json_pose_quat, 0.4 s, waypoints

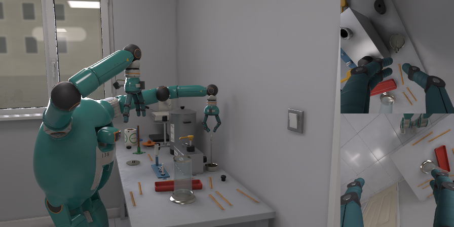R 380 -220 442, 0 0 -100, 0 100 0, 126, tips 0 -75 146, 12 74 147, -12 74 147. L 573 472 257, -1 0 -100, 100 -3 -1, 18, tips 0 18 146, 12 -17 146, -12 -17 146. Base. Camera 840 -1266 614, -28 95 -15, 96 28 -2
{"right": {"position": [0.380, -0.220, 0.442], "rotation": [0.001, 0.000, 1.000, 0.001], "gripper": 0.126, "thumb": [0.000, -0.075, 0.146], "index": [0.012, 0.074, 0.147], "middle": [-0.012, 0.074, 0.147]}, "left": {"position": [0.573, 0.472, 0.257], "rotation": [0.002, -0.719, -0.695, 0.005], "gripper": 0.018, "thumb": [0.000, 0.018, 0.146], "index": [0.012, -0.017, 0.146], "middle": [-0.012, -0.017, 0.146]}, "base": [0.000, 0.000, 0.000]}

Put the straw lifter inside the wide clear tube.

{"right": {"position": [0.380, -0.220, 0.441]}, "left": {"position": [0.568, 0.493, 0.249], "rotation": [0.002, -0.707, -0.707, 0.001]}}
